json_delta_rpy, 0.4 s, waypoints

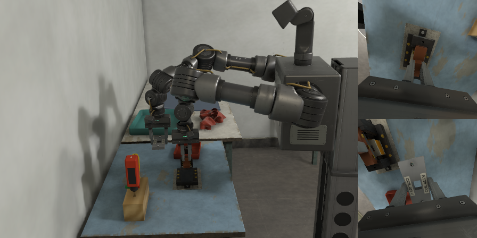R 630 -78 133, 0 0 -100, 99 16 0, 53. L 494 11 101, 0 0 -100, 99 16 0, 15. Base. Camera 258 1355 749, 18 -93 -33, -98 -17 -5

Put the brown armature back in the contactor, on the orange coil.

{"right": {"position": {"x": -0.3, "y": -0.2, "z": 0.5}, "grip": 0.39}, "left": {"position": {"x": -0.5, "y": -0.1, "z": -13.1}, "rotation": {"roll": -0.1, "pitch": 0.0, "yaw": 0.1}, "grip": 0.00}, "base": {"forward": 0.1, "left": 0.0, "turn_left": 0.0}}
